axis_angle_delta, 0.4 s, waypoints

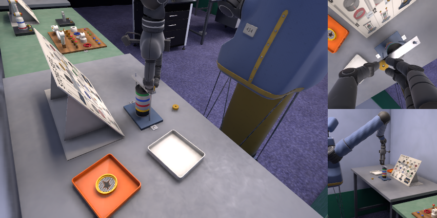R 682 -13 1000, -1 0 -100, -63 -77 0, 14, tips 0 -19 176, 15 17 178, -15 18 178. Base. Camera 968 431 1347, -47 -60 -65, -82 56 8

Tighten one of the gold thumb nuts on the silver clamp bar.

position: 0.0 -0.1 -0.1; rotation: -0.01 0.00 -1.00 45.3; gripper: 0.0; thumb: 0.0 1.6 -0.6; index: 0.0 -1.3 -0.5; middle: 0.0 -1.2 -0.4
base: 0.0 0.0 0.0
